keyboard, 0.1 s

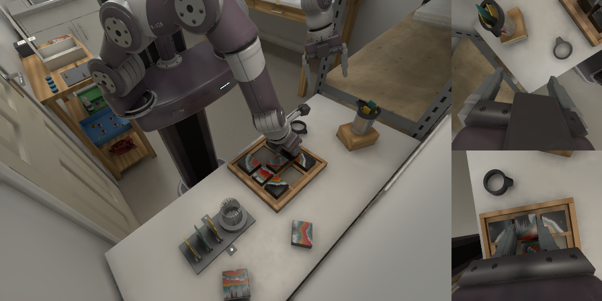R 139 557 454, 36 88 30, 65 0 -76, 41. L 277 434 638, 26 94 -23, -93 31 20, 94. Base. Camera 611, -9 77 63, 99 12 0

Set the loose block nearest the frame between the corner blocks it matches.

R> f3 x9
